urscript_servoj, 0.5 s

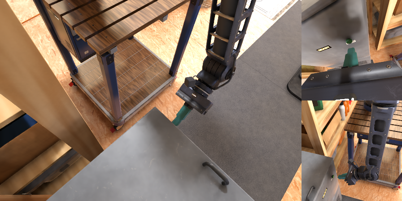R joints -96 57 1 108 -79 56 -6, 244 585 709, 80 8 -59, -2 -99 -17, 0. Camera 497 644 1278, -38 -27 -88, -71 70 9
servoj([-1.6708, 0.9888, 0.0197, 1.8862, -1.3808, 0.9853, -0.1110])
rq_move(255)

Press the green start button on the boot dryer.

servoj([-1.6389, 1.0023, -0.0017, 1.8743, -1.4156, 0.9557, -0.1158])
rq_move(254)
